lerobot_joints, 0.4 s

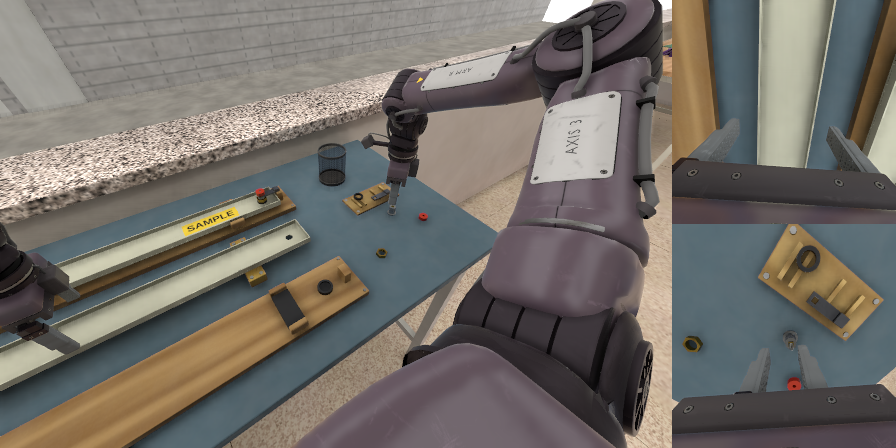R joints -31 124 2 83 -59 32 69, 450 -555 60, 0 0 -100, 54 -84 0, 33. L joints 111 19 -122 69 -73 27 41, 598 157 64, 0 0 -100, 99 -13 0, 105. Torso joints 769. Base. Camera 118 -56 524, 53 -47 -71, -66 -75 0
{"right_j1.pos": -31.4, "right_j2.pos": 124.1, "right_j3.pos": 2.3, "right_j4.pos": 82.5, "right_j5.pos": -59.4, "right_j6.pos": 32.4, "right_j7.pos": 69.3, "right_grip.pos": 30, "left_j1.pos": 110.8, "left_j2.pos": 18.8, "left_j3.pos": -121.9, "left_j4.pos": 69.0, "left_j5.pos": -73.4, "left_j6.pos": 26.8, "left_j7.pos": 41.4, "left_grip.pos": 95, "t1.pos": 769.4, "forward.pos": 0.0, "left.pos": 0.0, "turn_left.pos": 0.0}

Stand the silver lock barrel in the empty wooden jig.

{"right_j1.pos": -34.8, "right_j2.pos": 123.8, "right_j3.pos": 2.8, "right_j4.pos": 80.4, "right_j5.pos": -57.1, "right_j6.pos": 32.5, "right_j7.pos": 68.1, "right_grip.pos": 30, "left_j1.pos": 110.8, "left_j2.pos": 18.8, "left_j3.pos": -121.9, "left_j4.pos": 69.0, "left_j5.pos": -73.4, "left_j6.pos": 26.9, "left_j7.pos": 41.4, "left_grip.pos": 95, "t1.pos": 769.4, "forward.pos": 0.0, "left.pos": 0.0, "turn_left.pos": 0.0}
